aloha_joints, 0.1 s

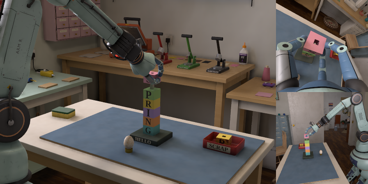R joints 21 4 118 105 15 -22, 554 -159 267, 81 -8 -59, -10 -99 0, 36, tips 0 -51 147, 11 8 147, -10 8 147. Torso joints 266. Base. Camera -663 -801 586, 83 49 -27, 51 -86 1
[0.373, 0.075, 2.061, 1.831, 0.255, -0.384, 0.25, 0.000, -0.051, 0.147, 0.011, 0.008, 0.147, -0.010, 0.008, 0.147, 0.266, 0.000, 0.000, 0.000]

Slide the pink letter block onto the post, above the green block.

[0.386, 0.108, 2.075, 1.934, 0.299, -0.517, 0.15, 0.000, -0.040, 0.146, 0.008, 0.001, 0.144, -0.008, 0.002, 0.145, 0.266, 0.000, 0.000, 0.000]
